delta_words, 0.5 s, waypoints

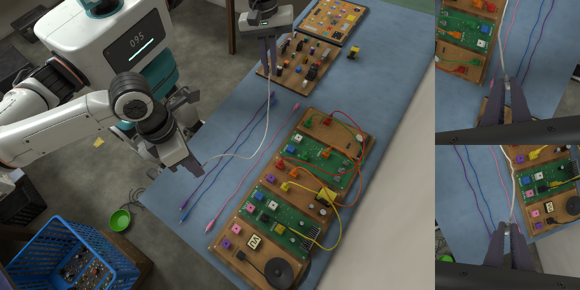R -102 524 204, 23 97 -11, 42 -20 -89, 10. L 107 524 510, 16 97 -20, -97 20 17, 10. Base. Camera 745, -9 89 45, 100 10 0

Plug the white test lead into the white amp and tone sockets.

R right 162 up 5 near 47 tipaway 13 cw 14 tipright 29 close 10 L right 86 up 5 near 107 tipnear 31 ccw 15 tipleft 5 close 10 B500500500
